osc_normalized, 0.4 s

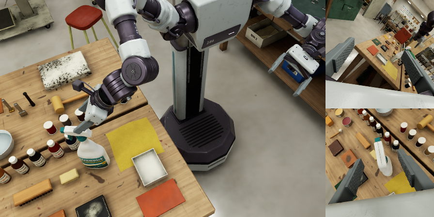R 275 -648 315, -33 -62 -71, -88 47 0, 72. L 468 15 309, 36 -93 -7, -83 -35 42, 104. Camera 834 -593 1007, -54 23 -81, 46 89 -6

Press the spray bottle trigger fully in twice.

[-0.063, -0.128, -0.305, -0.004, 0.007, -0.018, -0.07, 0.000, -0.002, 0.000, 0.000, 0.000, 0.000, -1.00]
